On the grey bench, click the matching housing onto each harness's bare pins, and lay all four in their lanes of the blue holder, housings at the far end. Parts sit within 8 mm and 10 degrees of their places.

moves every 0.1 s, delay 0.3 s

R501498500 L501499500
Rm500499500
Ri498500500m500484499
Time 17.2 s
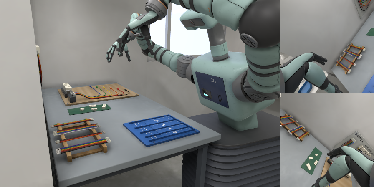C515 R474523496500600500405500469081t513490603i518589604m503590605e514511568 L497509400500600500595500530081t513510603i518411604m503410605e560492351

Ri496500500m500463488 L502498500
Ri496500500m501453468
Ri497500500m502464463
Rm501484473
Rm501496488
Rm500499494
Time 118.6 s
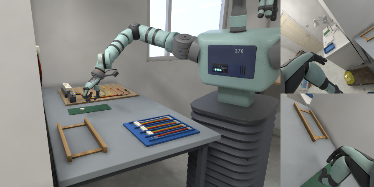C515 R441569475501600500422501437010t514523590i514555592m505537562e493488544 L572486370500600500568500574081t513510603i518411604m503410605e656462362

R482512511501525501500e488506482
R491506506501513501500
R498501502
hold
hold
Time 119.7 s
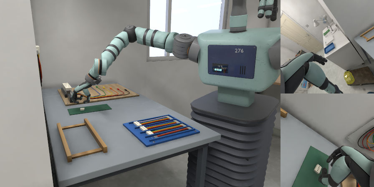C515 R428575483500600500400500494010t514523590i514555592m505537562e488492537 L572486370500600500568500574081t513510603i518411604m503410605e656462362

hold
R501492501t500497500i500503500
R501487501500499500500
R501485500500491500500
R501485500500480500500
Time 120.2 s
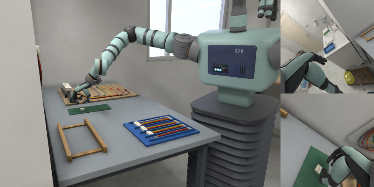C515 R428574482500600500400500494011t514523590i514556592m505537562e488491537 L572486370500600500568500574081t513510603i518411604m503410605e656462362

R502486499500470500500
R502487499500463499500
R501491499500462500500
R501495498499465501500
R501499498500466500500
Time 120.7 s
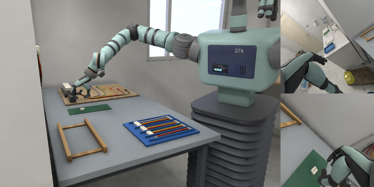C515 R429568482501600501409501460015t514520590i514558592m505537562e491489542 L572486370500600500568500574081t513510603i518411604m503410605e656462362

R500504498500465500500
R501508498500464500500
R502508498499465501500
R502507498499466501500e488528488 Le499501499
R501508499500468500500e489537490 Le498501499
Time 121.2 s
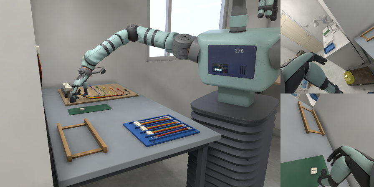C515 R428569481500600501460501408015t514520590i514558592m505537562e489492540 L572486370500600500568500574081t513510603i518411604m503410605e656462362

R502511501500473500500e490537488
R502508501500481500500e492527488
R502503500500491500500
R502499500
hold
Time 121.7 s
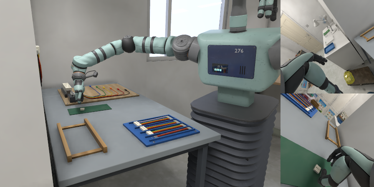C515 R428575481500600500513500401015t514520590i514558592m505537562e484507534 L572486370500600500568500574081t513510603i518411604m503410605e656462362

hold
hold
R501509500
R502519500
R502517500500500500500e498518496
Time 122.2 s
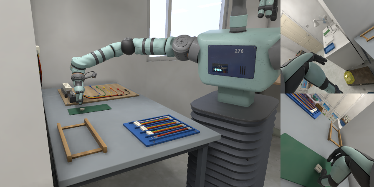C515 R428575481500600500515500401015t514520590i514558592m505537562e484508534 L572486371500600500568500574081t513510603i518411604m503410605e656462362

R502512500e499516497
R501505501
hold
hold
Ri499501500
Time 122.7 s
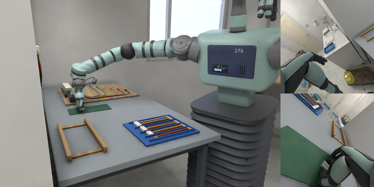C515 R429583481500600500515500401014t514520590i515558591m505537562e484514533 L572486370500600500568500574081t513510603i518411604m503410605e656462362

Rt500503500i500498500
Rt500505500i500496501
hold
Ri500496500
R502500501t500502500i500495500
Ri501495500
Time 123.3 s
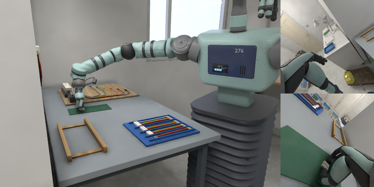C515 R429583481500600500515500401010t514524591i514556592m505537562e484514533 L572486370500600500568500574081t513510603i518411604m503410605e656462362

Rt500502500
Rt500502500i500495500
Rt500499499i500499499
Rt500502498i500497498m500500498
R501499501m500500497
R502495500
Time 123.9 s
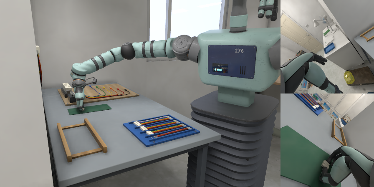C515 R429583481500600500515500401006t514526591i515552592m505537562e484514533 L572486370500600500568500574081t513510603i518411604m503410605e656462362

R503491498m500500497
R507488494e500500503
R512486489500498500500t501502500m500500497e502501505
R521484481500490500500e500504501
R529483472500481500500e498505495
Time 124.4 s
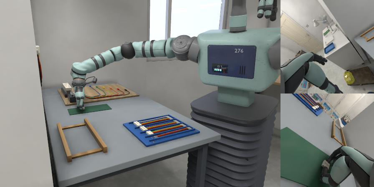C515 R430581479500600500515500401005t514526589i515552591m506537558e485513534 L572486371500600500568500574081t513510603i518411604m503410605e656462362

R536484465500475500500t500503499i500497500m500500498
R541487461500472500500
R542489459500472499500
R543491458500472499500i500496499
R544492458499472499500
